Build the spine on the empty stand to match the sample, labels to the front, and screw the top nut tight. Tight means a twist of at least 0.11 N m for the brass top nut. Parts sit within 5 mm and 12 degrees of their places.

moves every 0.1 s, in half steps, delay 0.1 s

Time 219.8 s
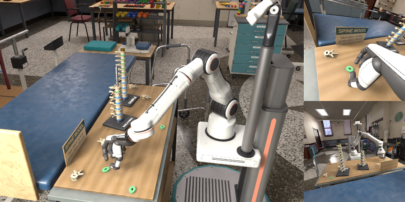C528 R447711494472594481445500584019t524538655i524595656m509561606r486557594l469555585e557603538

R490526497t500503500i500498501
R497512500t500506500i500496501
Ri500495500
R503498502i501494500
Ri501494500
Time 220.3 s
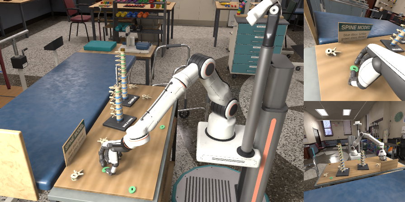C528 R445716493472594481445500584013t524543655i524592657m509561606r486557594l469555585e555605536

Ri501495500
Rt500502500i500498500
Rt501500499i500498499m500500499l501500499
Rt501502498i501496498m500500496r500501497l501501497
Rt501504497i501494496m500499495r500500496l501501496
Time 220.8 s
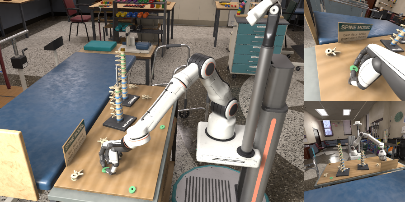C528 R445716493472594481445500584010t524543655i525587657m509561605r486557593l470555584e555604536

Ri501495497m500500495r500500496l501501496
R502496501t501507498i501493498m500500495r500500496l501501496
R500480503i501494498m500500495r500500496l501501497
R499458504m500500496r500501496l500501497
R496428519500502497500t500507497m500500496r500501496l500500497
